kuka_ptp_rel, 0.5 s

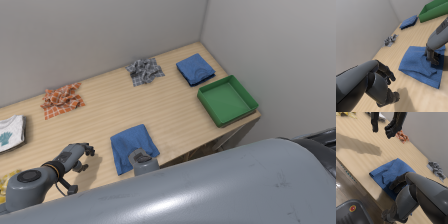R joints 6 24 -86 113 -16 -79 70, 230 68 35, -19 -6 -98, 92 35 -20, 60, tips 17 9 123, 27 84 124, 6 86 125, -16 85 121. L joints -12 99 -57 135 -33 -27 100, 296 253 113, 0 0 -100, -93 37 0, 30, tips 17 -24 123, 26 -70 124, 6 -70 125, -15 -70 121. Torso joints 766. Base. Camera 111 -17 721, 44 -12 -89, -26 -96 0

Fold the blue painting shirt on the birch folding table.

R: PTP_REL {A1 -0.09, A2 0.13, A3 0.10, A4 0.95, A5 0.01, A6 -0.74, A7 -0.34}
R: GRIP(42.3)
R: SET_thumb({thumb_x 0.1, thumb_y 10.9, thumb_z 0.0})
R: SET_index({index_x -0.7, index_y -10.3, index_z 0.0})
R: SET_middle({middle_x 0.0, middle_y -10.7, middle_z -0.6})
R: SET_ring({ring_x 0.9, ring_y -8.8, ring_z 0.0})
L: GRIP(35.6)
L: SET_thumb({thumb_x -0.4, thumb_y 3.0, thumb_z -0.1})
L: SET_index({index_x -0.1, index_y -3.7, index_z -0.5})
L: SET_middle({middle_x 0.0, middle_y -3.0, middle_z -0.3})
L: SET_ring({ring_x -0.1, ring_y -2.6, ring_z 0.0})
